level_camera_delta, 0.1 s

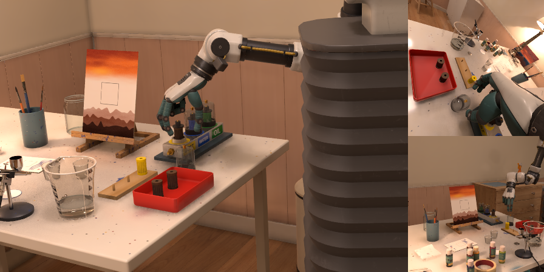R -83 492 1595, 0 100 0, -98 0 -17, 51, tips 15 13 124, 24 79 125, 6 79 125, -10 40 61, -22 39 56. Base. Camera 1338, -2 31 95, 100 6 0

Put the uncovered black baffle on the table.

R497483515500517500499t499500500i500500500m500500500r500500502l501500503 B500500500
